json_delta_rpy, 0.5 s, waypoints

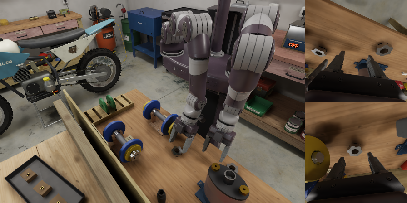R 366 106 899, 42 -4 -91, 11 99 1, 69. L 302 244 898, 42 2 -91, -6 100 0, 68. Base. Camera 785 401 1554, -54 -57 -62, -70 71 -5

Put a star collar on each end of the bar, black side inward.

{"right": {"position": {"x": -0.1, "y": 0.3, "z": 0.0}, "rotation": {"roll": 0.0, "pitch": 0.1, "yaw": -0.1}}, "left": {"position": {"x": -17.1, "y": 84.3, "z": 1.7}, "rotation": {"roll": -0.2, "pitch": 0.2, "yaw": 7.8}}, "base": {"forward": -0.2, "left": -0.1, "turn_left": 0.0}}
